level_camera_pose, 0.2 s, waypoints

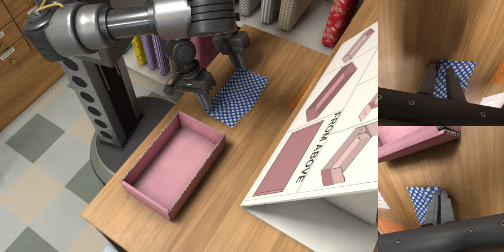R -9 862 656, 33 91 -23, -75 40 53, 3. L 105 864 817, 34 91 -24, 74 -41 -53, 20. Base. Camera 887, -6 83 56, 100 8 0
R498715414533591477425540553003 L526716454534591476574459447020 B500500500

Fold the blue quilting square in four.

R497714414533591477425541553025 L526715455534591476574459447024
